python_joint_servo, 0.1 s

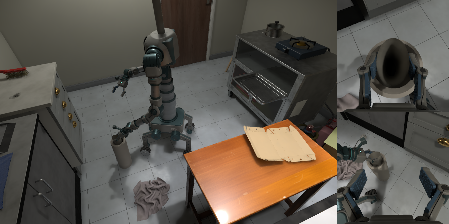R joints 22 21 -52 106 -143 44 -13, 426 79 689, 36 74 -57, 90 -44 0, 96. L joints -2 16 -9 62 15 -8 3, 415 328 399, 70 0 -71, 0 -100 0, 52. Torso joints 277. Base. Camera -235 1353 1712, 12 -73 -68, -99 -13 -4
right.servo_j([0.387, 0.369, -0.907, 1.855, -2.495, 0.773, -0.229])
right.gripper.move(0.096)
left.servo_j([-0.036, 0.275, -0.160, 1.085, 0.269, -0.146, 0.050])
left.gripper.move(0.052)
torso.move(0.277)
base.move(0.000, 0.000, 0.000)

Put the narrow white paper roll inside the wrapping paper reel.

left.servo_j([-0.024, 0.273, -0.171, 1.052, 0.274, -0.124, 0.050])
left.gripper.move(0.048)
